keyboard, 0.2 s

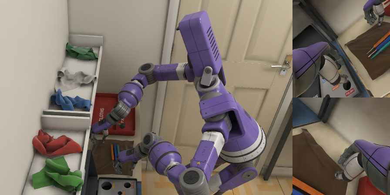R -129 1255 1294, -4 100 -1, -98 -4 -20, 23, tips 15 28 124, 21 66 125, 4 66 126, -13 66 121. L 20 1192 1069, 0 100 0, 100 0 -6, 30, tips 16 -24 125, 21 -69 125, 4 -69 125, -13 -70 122. Base. Camera 1305, 6 59 80, 100 -9 0

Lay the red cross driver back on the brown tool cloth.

R> a34 w14 e2 j1
